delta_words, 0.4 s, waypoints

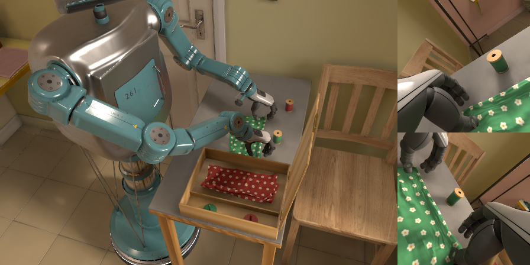R 145 962 832, 0 100 0, 99 0 16, 34, tips 15 23 124, 21 71 125, 4 71 125. L 187 962 1020, 0 100 0, -100 0 -2, 34, tips 15 -23 124, 21 -71 125, 4 -71 126. Base. Camera 993, -5 71 70, 100 7 0

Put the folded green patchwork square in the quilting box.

R right 2 down 19 ccw 1 open 1t500500500i500500500m500500500 L down 19 ccw 1t500500500i500500500m500500500 B500500500
